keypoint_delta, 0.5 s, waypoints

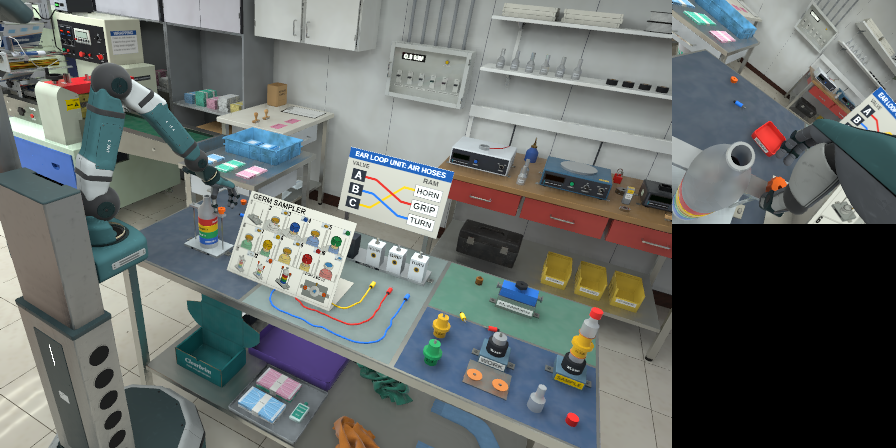R -350 748 1489, 0 100 0, 67 1 74, 48, tips 14 12 125, 24 75 126, 6 75 125. Base. Camera 1786, 4 47 88, 100 -9 0

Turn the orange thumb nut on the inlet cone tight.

R511500512512500513490499489t501517498m500501500 B500500500
